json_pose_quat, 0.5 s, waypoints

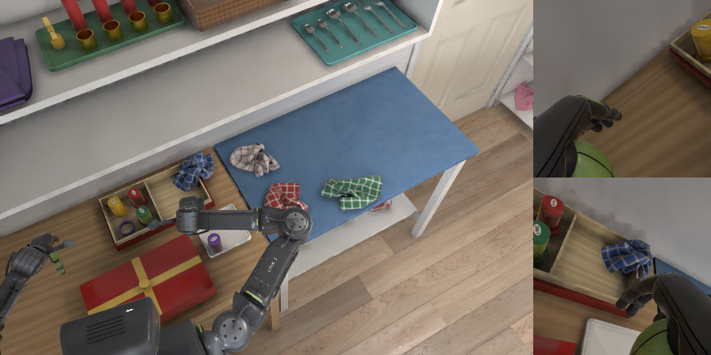R 466 -241 939, 1 1 -100, 97 -25 1, 62, tips 15 9 124, 24 85 125, 6 85 125, -10 40 66, -21 39 60. L 541 179 937, 0 0 -100, -100 0 0, 96, tips 15 12 123, 21 -106 124, 4 -106 125, -13 -107 122, -28 -104 102. Base. Camera -255 -215 2206, 50 -21 -84, -44 -90 -4
{"right": {"position": [0.466, -0.241, 0.939], "rotation": [0.002, 0.791, 0.612, 0.008], "gripper": 0.062, "thumb": [0.015, 0.009, 0.124], "index": [0.024, 0.085, 0.125], "middle": [0.006, 0.085, 0.125], "ring": [-0.010, 0.040, 0.066], "little": [-0.021, 0.039, 0.060]}, "left": {"position": [0.541, 0.179, 0.937], "rotation": [0.001, 0.707, -0.707, -0.001], "gripper": 0.096, "thumb": [0.015, 0.012, 0.123], "index": [0.021, -0.106, 0.124], "middle": [0.004, -0.106, 0.125], "ring": [-0.013, -0.107, 0.122], "little": [-0.028, -0.104, 0.102]}, "base": [0.000, 0.000, 0.000]}

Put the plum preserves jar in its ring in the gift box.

{"right": {"position": [0.397, -0.282, 0.923], "rotation": [0.000, 0.791, 0.612, 0.004], "ring": [-0.010, 0.040, 0.065]}, "left": {"position": [0.540, 0.178, 0.938]}}
